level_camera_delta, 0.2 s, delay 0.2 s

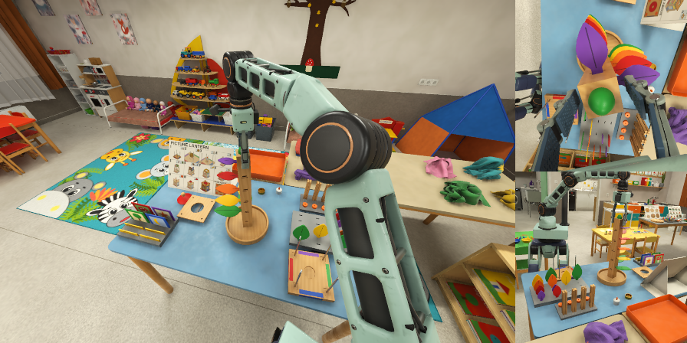R -50 357 507, -1 100 0, -18 0 98, 73. Base. Camera 794, 0 64 77, 100 0 0

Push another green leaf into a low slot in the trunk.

R505499501500499500505
